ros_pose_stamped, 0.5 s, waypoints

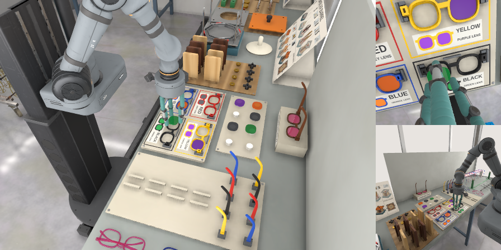R 391 32 42, 1 0 -100, 49 -87 0, 45. Camera 657 -666 768, -20 67 -72, 96 28 0
pose: {position: {x: 0.3914, y: 0.0317, z: 0.0416}, orientation: {x: -0.967, y: -0.256, z: -0.007, w: 0.000}}
gripper: {position: 0.0448}

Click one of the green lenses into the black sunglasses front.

pose: {position: {x: 0.3895, y: 0.0307, z: 0.0416}, orientation: {x: -0.967, y: -0.256, z: -0.004, w: 0.000}}
gripper: {position: 0.0422}
